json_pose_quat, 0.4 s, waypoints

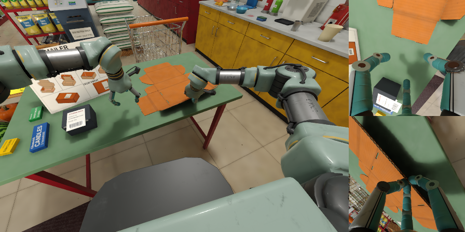R 612 -255 48, 48 -12 -87, -43 83 -35, 0, tips 0 -5 144, 11 5 146, -5 3 146. L 600 84 126, 23 0 -97, -48 -87 -11, 81, tips 0 49 147, 42 -24 146, -42 -25 146. Base. Camera 100 -20 544, 62 -16 -77, -25 -97 0
{"right": {"position": [0.612, -0.255, 0.048], "rotation": [0.221, -0.261, 0.931, -0.125], "gripper": 0.000, "thumb": [0.000, -0.005, 0.144], "index": [0.011, 0.005, 0.146], "middle": [-0.005, 0.003, 0.146]}, "left": {"position": [0.600, 0.084, 0.126], "rotation": [0.028, -0.960, 0.255, -0.112], "gripper": 0.081, "thumb": [0.000, 0.049, 0.147], "index": [0.042, -0.024, 0.146], "middle": [-0.042, -0.025, 0.146]}, "base": [0.000, 0.000, 0.000]}

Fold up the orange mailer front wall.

{"right": {"position": [0.607, -0.248, 0.044], "rotation": [0.217, -0.261, 0.933, -0.122], "gripper": 0.033, "thumb": [0.000, 0.018, 0.128], "index": [-0.021, -0.012, 0.119], "middle": [0.026, -0.015, 0.116]}, "left": {"position": [0.601, 0.084, 0.125], "thumb": [0.000, 0.048, 0.146]}, "base": [0.003, -0.007, 0.003]}
